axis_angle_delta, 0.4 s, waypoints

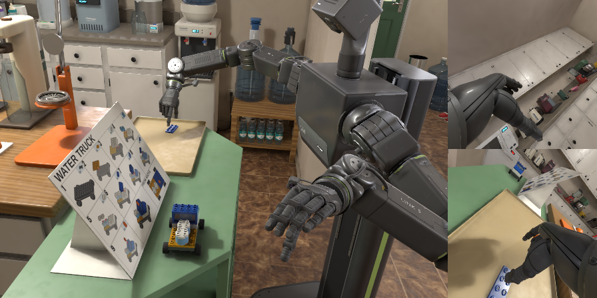R 465 -502 70, 1 2 -100, 46 89 3, 49, tips 13 -2 105, 13 81 105, 5 36 62, -8 34 56, -18 33 50. L 420 517 338, 66 56 -50, -38 -32 -87, 81, tips 13 10 103, 18 -89 104, 3 -90 105, -11 -90 102, -24 -88 86. Base. Camera 596 888 690, -21 -86 -47, -98 22 4

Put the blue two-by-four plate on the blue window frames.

right position: -0.1 -4.6 -2.6; rotation: -0.94 0.26 0.22 0.9; gripper: 4.9; thumb: 0.0 -0.1 0.0; index: 0.0 0.0 0.0; middle: 0.0 0.0 -0.1; ring: 0.0 0.0 -0.1; little: 0.0 0.0 0.0
left position: 0.0 0.1 0.0; rotation: -0.62 0.28 0.73 0.1; thumb: 0.0 0.0 0.0; index: 0.0 0.0 0.0; middle: 0.0 0.0 0.0; ring: 0.0 0.0 0.0
base: 0.0 0.0 0.1
